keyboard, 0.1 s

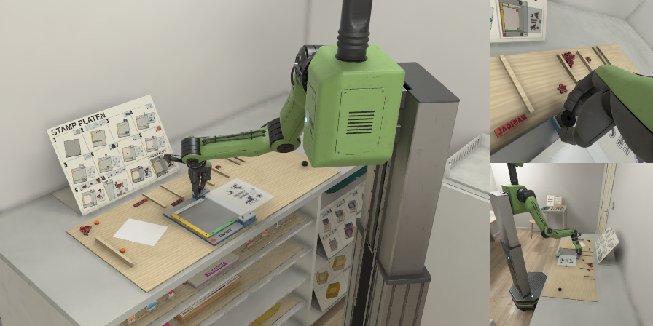R -143 1015 1632, -1 100 -3, 21 4 98, 28, tips 14 25 124, 24 68 125, 6 68 125, -10 42 60. Base. Camera 1067, 1 49 87, 100 -2 0

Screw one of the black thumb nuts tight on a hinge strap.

> i1 q11 middle 0 1 0 ring 0 -1 2
